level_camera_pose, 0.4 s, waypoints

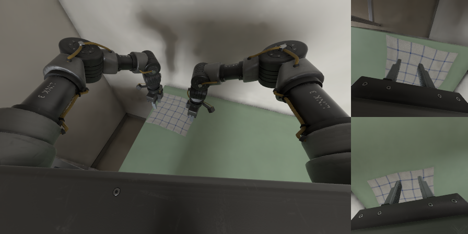R 104 610 387, 0 100 -1, -38 -1 -92, 44. L -115 610 478, 0 100 -1, 38 1 92, 44. Base. Head 3 58. Camera 1512, 0 85 53, 100 0 0
R526653347500600499462499408044 L471653369500600499538501592044 B500500500 E500500

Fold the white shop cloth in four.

R524665356500600500462500408050 L470665379500600500539500592050 E499500
